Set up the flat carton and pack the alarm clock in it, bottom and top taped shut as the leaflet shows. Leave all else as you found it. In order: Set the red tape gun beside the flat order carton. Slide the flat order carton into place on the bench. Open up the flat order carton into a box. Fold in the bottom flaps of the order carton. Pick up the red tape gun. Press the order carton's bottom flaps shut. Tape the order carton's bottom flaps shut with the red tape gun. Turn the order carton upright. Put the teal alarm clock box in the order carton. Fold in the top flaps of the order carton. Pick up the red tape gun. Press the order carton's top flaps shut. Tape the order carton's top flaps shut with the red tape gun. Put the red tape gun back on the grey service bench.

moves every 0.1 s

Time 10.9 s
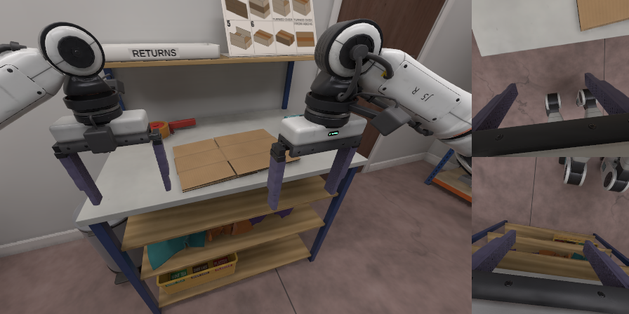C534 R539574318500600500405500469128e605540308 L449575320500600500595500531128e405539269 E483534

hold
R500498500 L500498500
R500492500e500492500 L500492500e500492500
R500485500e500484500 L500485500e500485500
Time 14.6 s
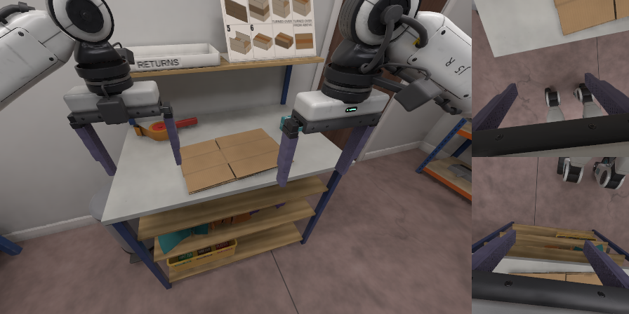C540 R544572317500600500403500474128e611538301 L454573324500600500597500525128e408537276 E486540

B500500452
L501500501 B500500444
R501500500 B500500438
B500500433
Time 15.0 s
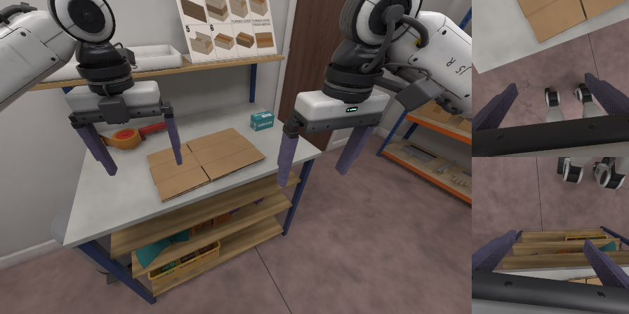C540 R544572317500600500403500474128e612538300 L454573324500600500597500525128e409537277 E486540

B500500428
B500500424
L501499500 B500500421
B500500420
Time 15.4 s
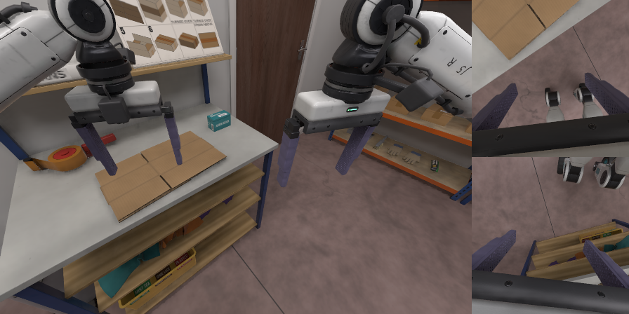C540 R544572317500600500403500474128e610538302 L454573324500600500597500525128e407537275 E486540

B500500420
R500500499 B500500420
B500500421
B500500424
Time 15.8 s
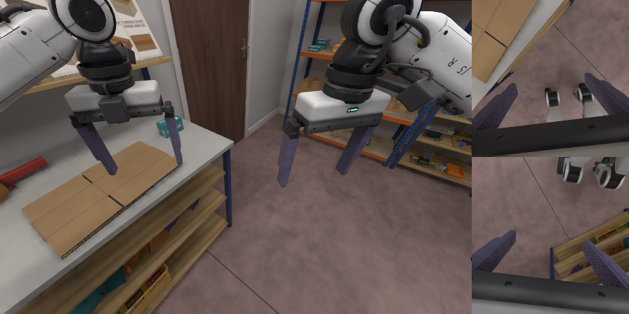C540 R544572317500600500403500474128e610538302 L454572324500600500597500525128e407537275 E486540

B500500428
B500500432
B500500437
B500500444
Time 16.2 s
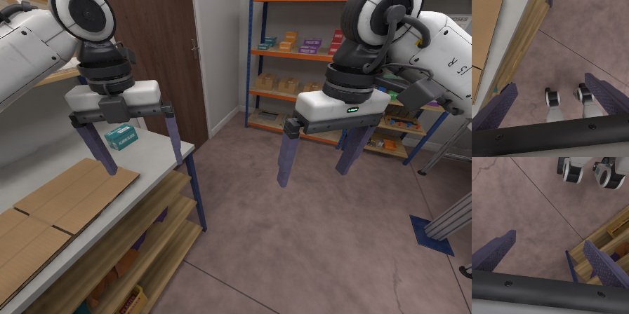C540 R544572317500600500403500474128e610538302 L454572324500600500597500525128e407537275 E486540

B500500451
L499500499 B500500459
B500500468
R499500501 B500500476
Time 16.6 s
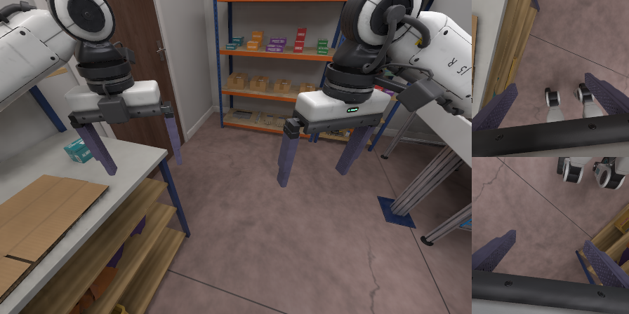C540 R544572317500600500403500474128e610538302 L454572324500600500597500525128e407537275 E486540

L499501500 B500500485
R499500500
L499500500 B505500499
B514500500
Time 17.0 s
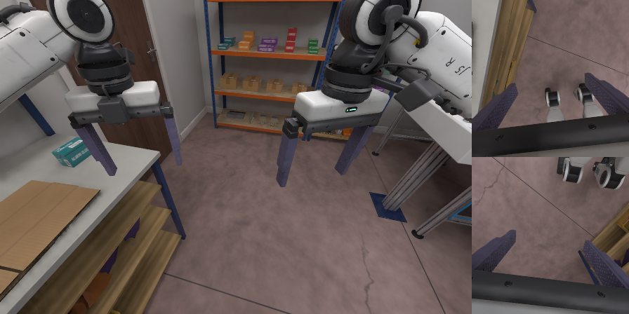C540 R544572317500600500403500474128e609538303 L454573324500600500597500525128e407537275 E486540

B525500500
B535500500
B543500500
B550500500
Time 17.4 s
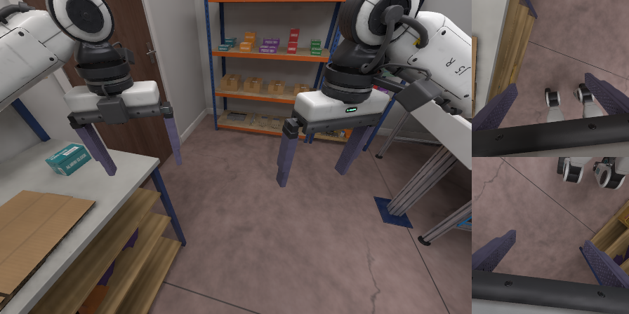C540 R544572317500600500403500474128e609538305 L454572324500600500597500525128e406537277 E486540

B557500500
B562500500
B565500500
B567500500
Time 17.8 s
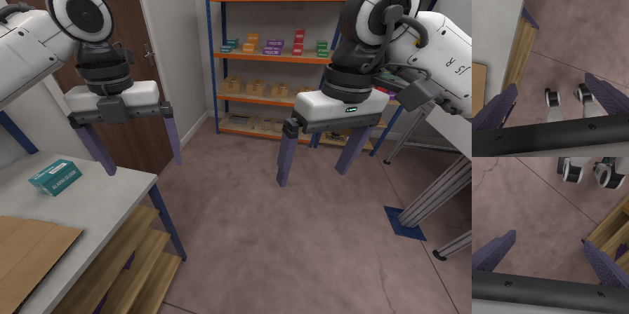C540 R544572317500600500403500474128e609538306 L454573324500600500597500525128e406537278 E486540

B567500500
B566500500
B563500500
B558500500
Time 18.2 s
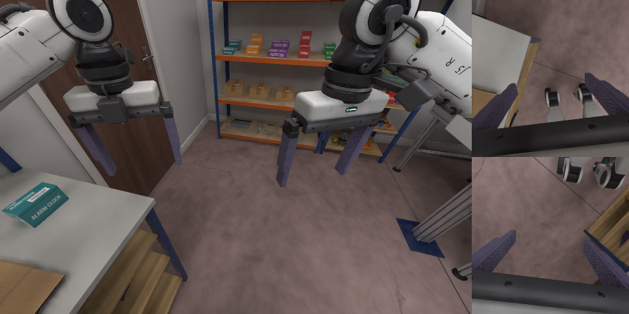C540 R544572317500600500403500474128e610538303 L454573324500600500597500525128e407537275 E486540

B553500500
B546500500
B538500500
B529500500
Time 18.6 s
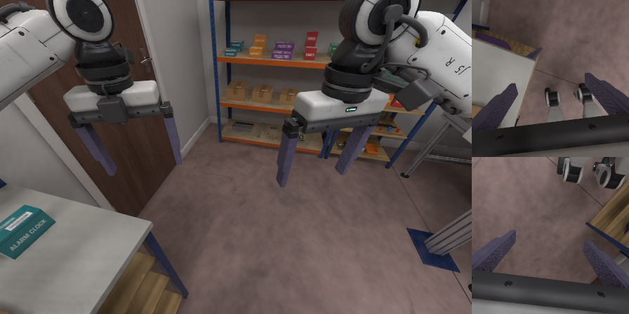C540 R544572317500600500403500474128e610538302 L454573324500600500597500525128e407537274 E486540

B519500500
B509500500
B502500505
B499500518
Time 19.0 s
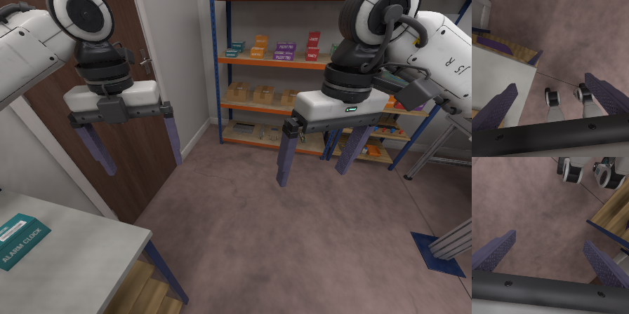C540 R544572317500600500403500474128e609538303 L454573324500600500597500525128e407537275 E486540

B499500534
R498500501 L498500500 B500500548
L498500500 B501500559
B501500566
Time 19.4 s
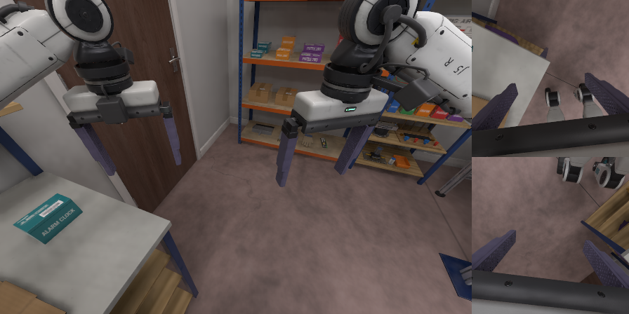C540 R543572317500600500403500474128e607538305 L454572324500600500597500525128e405537272 E486540

L499500499 B500500569
B500500567
B500500562
R500500500 B500500554
